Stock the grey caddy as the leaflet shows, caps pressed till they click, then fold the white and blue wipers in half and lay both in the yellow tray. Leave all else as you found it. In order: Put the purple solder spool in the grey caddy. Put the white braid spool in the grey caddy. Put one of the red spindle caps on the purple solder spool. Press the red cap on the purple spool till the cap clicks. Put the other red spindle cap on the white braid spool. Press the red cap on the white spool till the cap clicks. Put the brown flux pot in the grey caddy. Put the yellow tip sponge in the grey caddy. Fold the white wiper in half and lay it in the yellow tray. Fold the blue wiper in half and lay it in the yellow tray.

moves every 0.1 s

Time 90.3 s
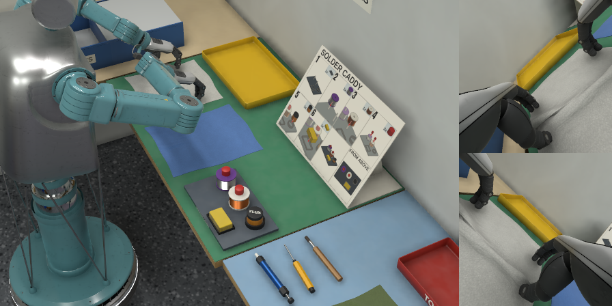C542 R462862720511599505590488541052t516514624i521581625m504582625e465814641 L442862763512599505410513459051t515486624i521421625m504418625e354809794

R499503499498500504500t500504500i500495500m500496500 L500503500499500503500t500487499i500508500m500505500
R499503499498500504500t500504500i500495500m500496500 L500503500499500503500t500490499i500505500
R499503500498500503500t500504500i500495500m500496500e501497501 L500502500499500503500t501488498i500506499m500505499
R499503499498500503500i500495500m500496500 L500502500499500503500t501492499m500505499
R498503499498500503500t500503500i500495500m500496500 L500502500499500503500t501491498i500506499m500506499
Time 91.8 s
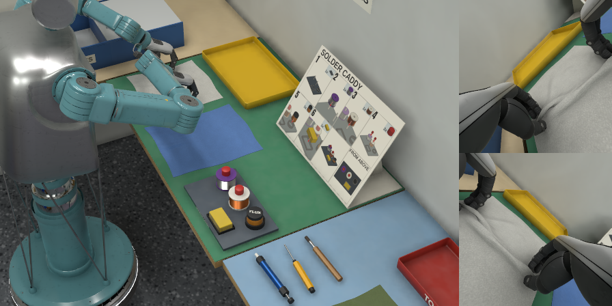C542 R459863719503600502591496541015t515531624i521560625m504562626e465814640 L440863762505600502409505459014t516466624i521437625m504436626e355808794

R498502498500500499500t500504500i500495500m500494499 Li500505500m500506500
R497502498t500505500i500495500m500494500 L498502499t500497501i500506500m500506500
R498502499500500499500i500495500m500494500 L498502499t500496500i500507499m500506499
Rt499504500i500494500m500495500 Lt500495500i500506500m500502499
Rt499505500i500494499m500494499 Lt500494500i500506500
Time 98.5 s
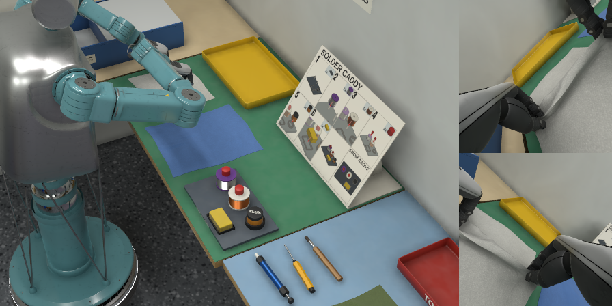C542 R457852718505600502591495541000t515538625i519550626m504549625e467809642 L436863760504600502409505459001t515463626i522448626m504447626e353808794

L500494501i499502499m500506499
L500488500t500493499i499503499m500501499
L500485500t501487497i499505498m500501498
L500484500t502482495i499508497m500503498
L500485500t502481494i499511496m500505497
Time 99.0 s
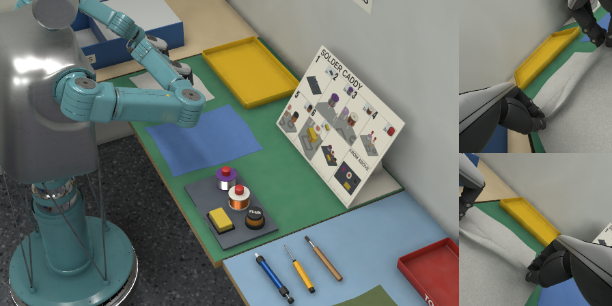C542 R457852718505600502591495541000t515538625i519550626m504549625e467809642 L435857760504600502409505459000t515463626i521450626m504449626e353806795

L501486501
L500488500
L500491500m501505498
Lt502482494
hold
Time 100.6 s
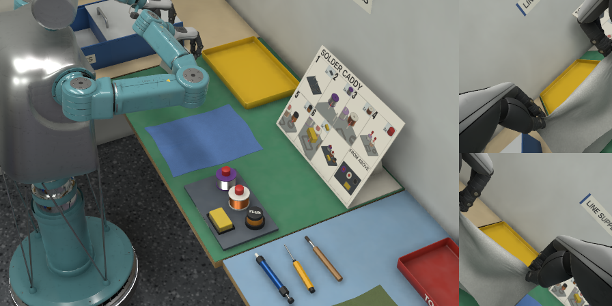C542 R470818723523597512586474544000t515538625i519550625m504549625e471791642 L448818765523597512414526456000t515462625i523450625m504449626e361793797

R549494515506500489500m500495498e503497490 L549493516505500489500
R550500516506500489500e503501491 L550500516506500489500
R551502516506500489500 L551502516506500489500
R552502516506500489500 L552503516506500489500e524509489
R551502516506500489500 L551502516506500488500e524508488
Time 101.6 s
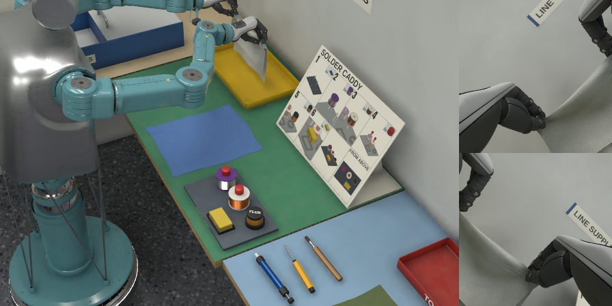C542 R522816740556578529570437535000t514537625i519550625m504548625e470793645 L501816782556578529431563464000t515462625i523451625m504449626e389800782

R543510517504500493500 L544509516503501493500e530506472
R533511515502499496500 L534511514502500495500e526503474
R523510511501499498500 L523510510
R511506506501500499500 L511506505
R503504502 L504503502
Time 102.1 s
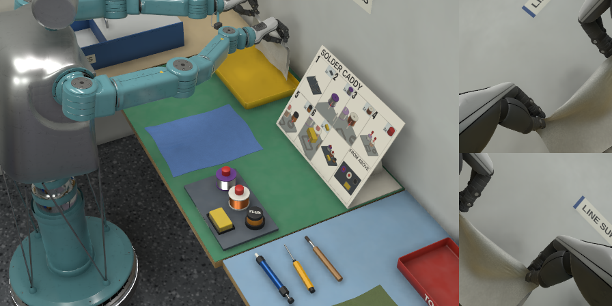C542 R541820747563571532563430532000t514537625i519550625m504548625e463795659 L519820789563571532437570467000t515462625i523451625m504449626e401801770

hold
hold
hold
hold
hold
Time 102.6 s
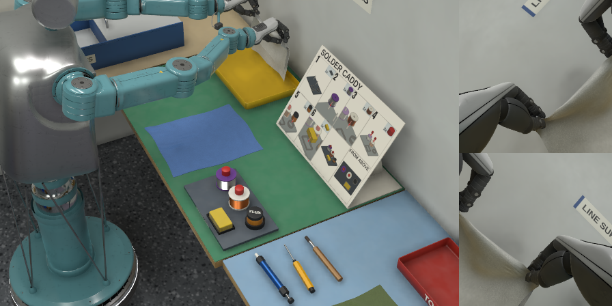C542 R541820747563571532563430532000t514537625i519550625m504548625e462796659 L520820790563571532437570467000t515462625i523451625m504449626e401801770

hold
hold
hold
hold
hold
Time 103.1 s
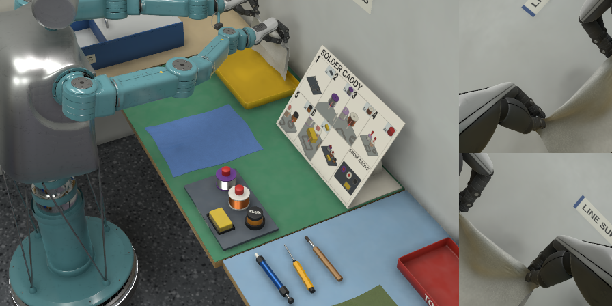C542 R541820747563571532563430532000t514537625i519550625m504548625e462796659 L520820790563571532437570467000t515462625i523451625m504449626e401802770

hold
hold
hold
hold
hold
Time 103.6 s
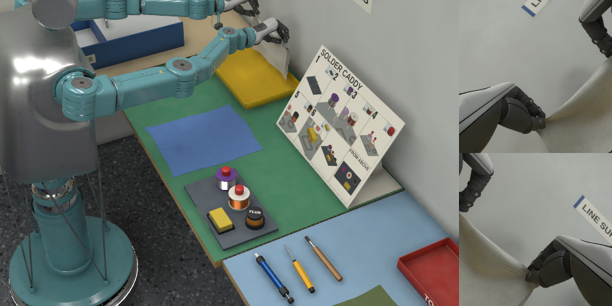C542 R541820747563571532563430532000t514537625i519550625m504548625e462796659 L520820790563571532437570467000t515462625i523451625m504449626e401802770

hold
hold
hold
hold
R499511500 L499511500
R498522499 L498523499500500501500
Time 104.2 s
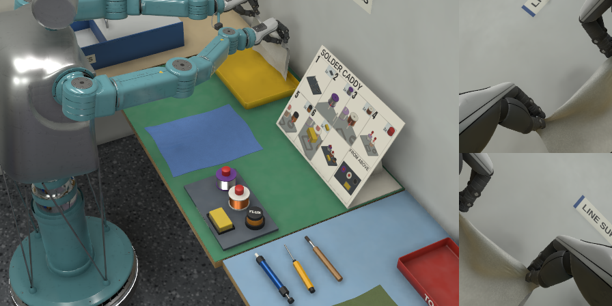C542 R541822747563571532563430532000t514537625i519550625m504548625e462796659 L519822790563571532437570467000t515462625i523451625m504449626e401802770

R495527498499500502500 L495528497499500503500
R491525495497500505500 L491525495498500505500
R486523492496500507500 L486523493496500507500
R483522491496500509500 L483521491496500508500
R483521491496500509500e508502486 L482521492495500509500
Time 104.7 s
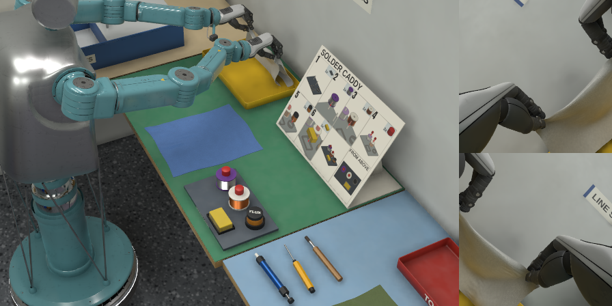C542 R535835744556578529570438535000t514537625i519550625m504548625e463802654 L514835786556578528431562464000t515462625i523451625m504449626e397807771

R483520492495500509500 L482521491495500510500
R482520491495500509500 L482520491495500510500e492499509
R482520491495500510500 L483520491496500509500e492499508
R483521491495500510500 L483520492495500509500e493500506
R483521491495500510500 L483521492495500509500e493501505
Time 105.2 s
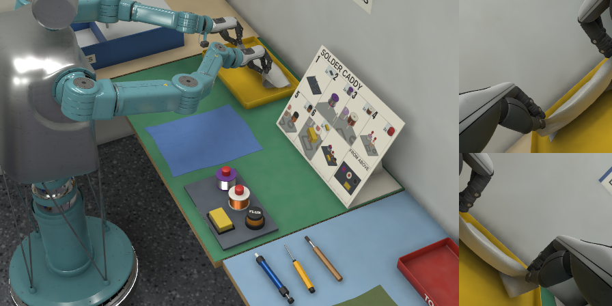C542 R526845739543588522578452540000t514537625i519550625m504548625e466803649 L505845782543588522422548460000t515462625i523451625m504449626e392808776

R483520491495500510500 L483520491495500510500
R484519492495500510500 L483520491495500511500
R485518493494500511500 L485518493494500511500
R487516494494499512500 L488516494494500512500
R489515495494499512500 L490515494494500512500
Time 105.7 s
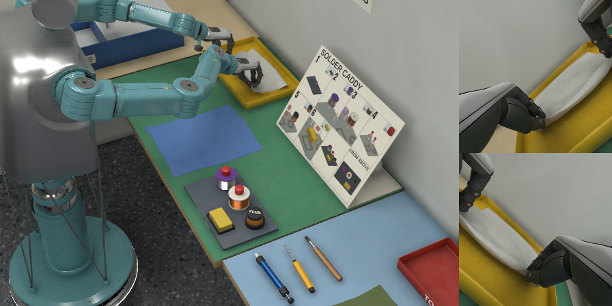C542 R516857735523597512586474544000t514537625i519550625m504548625e466805647 L495857777523597512414526456000t515462625i523451625m504449626e391808777

R491513495494500512500 L491513494494500512500
R494508497496500508500 L494508497496500508500
hold
hold
hold
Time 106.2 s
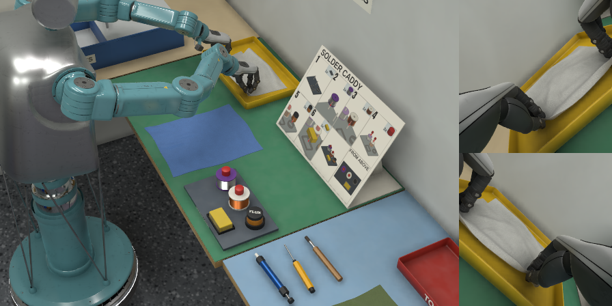C542 R513861733512599507588486545000t514538625i519550625m504548625e466805648 L492861775512599506412514455000t515462625i523451625m504449626e393807776

R502500501 L502500501i497510496
R503498502t502514495i501491496m501498498 L503498502t501485495i497507497m500504498
R503492502t501504498i502502500m500506500 L503491502t501496498i499498499m500497499
R502484501t501493499i501512500m500514500 L503484501t501507499i500486501m500488500
R502478501t500486499i500520500m500520500 L502478501t502513499i499480501m501482500
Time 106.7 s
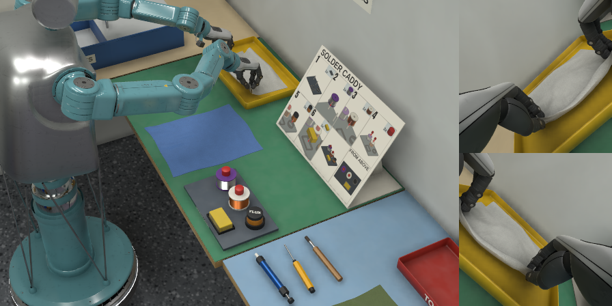C542 R514856734512599507588486545006t515536624i521557626m504557625e466803649 L493856776512599506412514455006t515465624i522445627m504442625e393806776

R502477501t500485500i499518499m500515500 L501477501t501514499i499481499m501484500
R502480501t500492500i500509499 L501480501t500508500i499490499m500493500
R501484500i500501500m500502500e504488500 L501484500i500498499
R501491500e502492500 L501490500
Lt500499500
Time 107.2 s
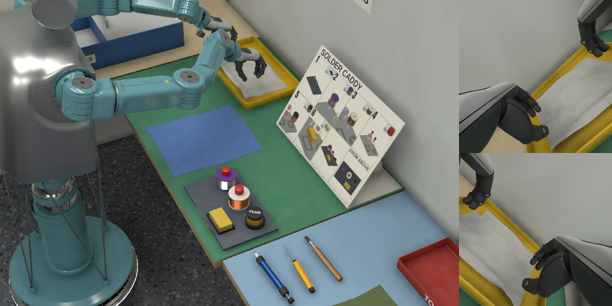C542 R515848734512599507588486545029t515525624i521569625m504569625e468798649 L493848776512599506412514455029t515475624i521431625m504431625e394802777

R500500500i500499500
hold
R501500500t500497500i500503500m500503500 L501501500t500503500i500497500m500497500
R506503503499500502500t500491500i500509500m500509500 L507504501499500502500t500509500i500491500m500492500
R512506505498500504500t500487500i500513500m500512500 L513507503498500504500t500513500i500487500m500487500
R516507506497500505500t500490500 L517507504497500505500m500490500
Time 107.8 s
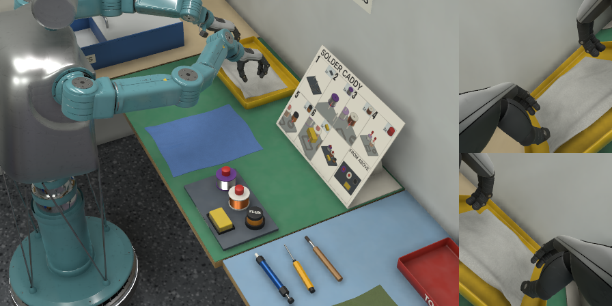C542 R517849735509599505588490546044t515517624i521577625m504577625e466798652 L496849777509599505411510455044t515482624i521423625m504424626e397801774

R516508506497500505500m500505500 L516507503497500504500
R512508506498500504500 L514508502498500504500
R509508504 L511509503499500503500
R506506501499501501500 L508507502499500502500
hold
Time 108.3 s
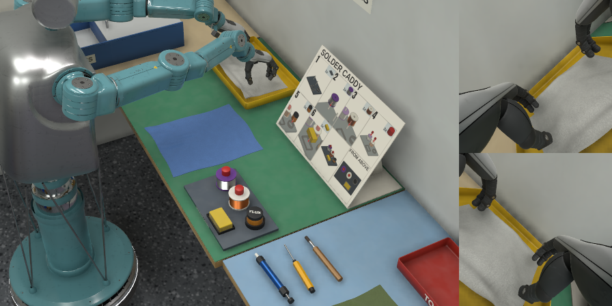C542 R523853737502600502589497546055t515512624i521582625m504582625e454795669 L503854778502600501411502454055t515488624i521418625m504418626e407799762

hold
hold
hold
R500500500500500500500e506503494 L500500500
Re513505488 L500499500
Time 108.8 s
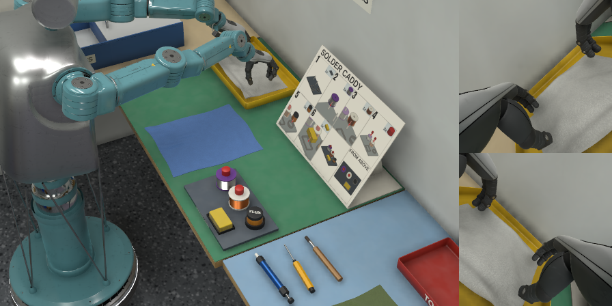C542 R523853737503600502589497546055t515512624i521582625m504582625e454795670 L503854778502600501411502454055t515488624i521418625m504418626e407799762

R501500499e516507485 Le499501508
Re517508485 Le498503511
R500499500e517509486 L500499500e498507512
Re516510487 Le498509512
Re516511488 Le499510513
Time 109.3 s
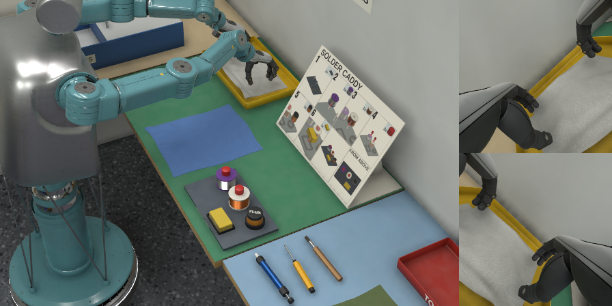C542 R523853737503600502589497545055t515512624i521582625m504582625e462800662 L503854778502600501411503454055t515488624i521418625m504418626e407802767

R500498500e516511489 Le499511514
Re516512490 L500499500e500513514
Re516512491 Le500513514
Re515513493 Le501513514
Re514513494 L500499500e502513513
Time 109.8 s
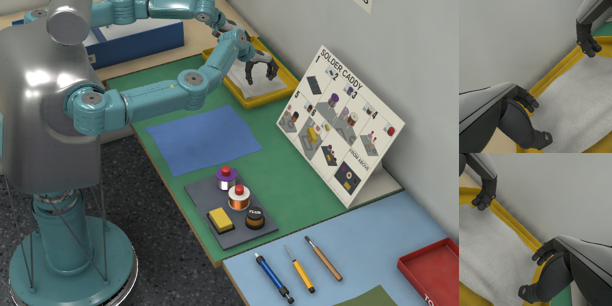C542 R523853737503600502589497545055t515512624i521582625m504582625e471806657 L503853778503600501411503454055t515488624i521418625m504418625e407809774

Re514513495 Le502514512
Re513513496 Le503514512
Re513513497 Le503514511
R500500500e512512497 Le503514511
Re512512498 L500500500e504513510
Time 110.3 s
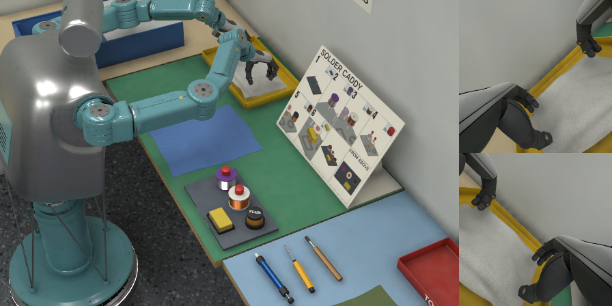C542 R523853737503600502589497545055t515512624i521582625m504582625e478813655 L503853778502600501411503454055t515488624i521418625m504418625e408817780

Re510512499 Le504512509
Re509511499 Le504511507
R500500500e507509500 Le504509506
R500501500e506507500 L500501500e503508504
Re504506500 Le502506503
